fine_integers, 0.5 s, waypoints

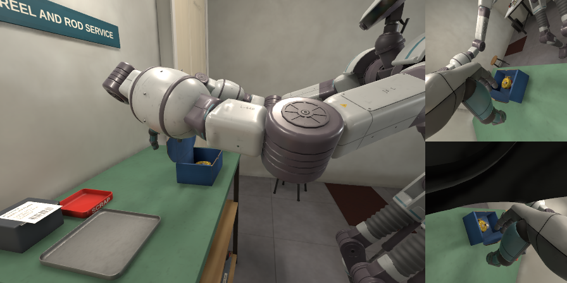R 839 -165 1016, 24 34 -91, -59 79 14, 69, tips 21 13 153, 30 103 154, 6 103 155. L 841 190 1017, 24 -34 -91, 60 79 -14, 70, tips 22 -13 153, 30 -103 154, 6 -104 155. Base. Camera 518 856 1211, 23 -94 -27, -97 -23 -1
83899,-16512,101619,-8353,26495,3622,6939,2101,1303,15320,2984,10272,15448,564,10293,15459,84075,19044,101744,8414,26425,-3650,6983,2183,-1335,15333,3014,-10332,15445,585,-10384,15455,0,0,0

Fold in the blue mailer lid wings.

83962,-10148,101733,-8118,26569,3572,6966,2110,1366,15316,2974,10257,15448,570,10277,15446,84044,12616,101789,8189,26499,-3588,6931,2177,-1309,15333,3014,-10232,15445,585,-10283,15455,-4,-4,0
